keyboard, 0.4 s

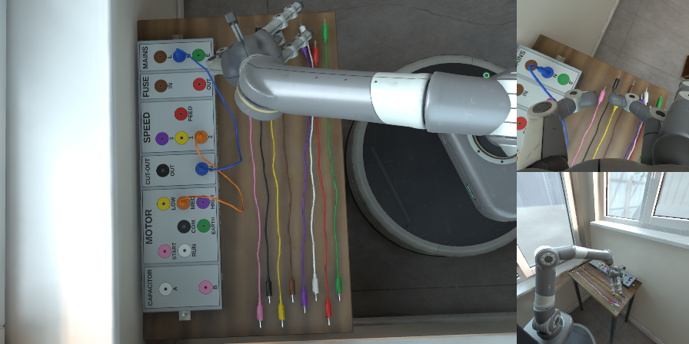R -46 1271 403, -16 84 52, 92 -7 39, 16, tips 0 -21 158, 30 125 157, 0 19 160, -30 125 157. Base. Camera 1373, -1 99 12, 100 1 0

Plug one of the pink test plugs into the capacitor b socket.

> d8 f42 s2 i5 q2 l1 x1
